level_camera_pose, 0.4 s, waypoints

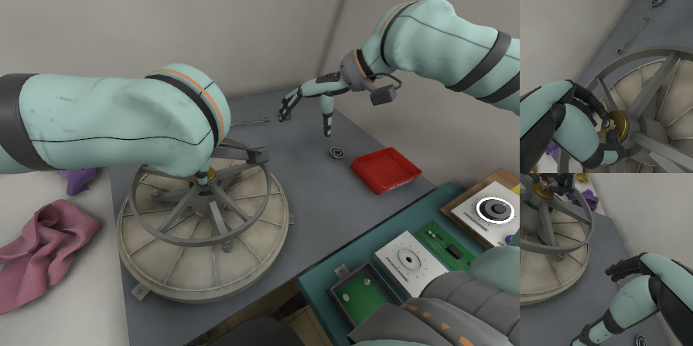R 120 241 353, 0 100 0, -90 0 44, 81, tips 13 -10 103, 20 89 104, 5 90 105. L -73 284 237, 1 100 -1, 28 -1 -96, 9, tips 14 -23 89, 16 -53 91, 6 -37 57. Base. Head -30 38. Camera 435, 8 75 65, 99 -11 0
R530560338500600500410500544081t500500500i500500500m500500500 L482571309501600499528499404009t500500500i500500500m500500500 B500500500 E500500

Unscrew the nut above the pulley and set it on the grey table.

L482571310500600499437499422011t500500501i499497501m500500504 E499500
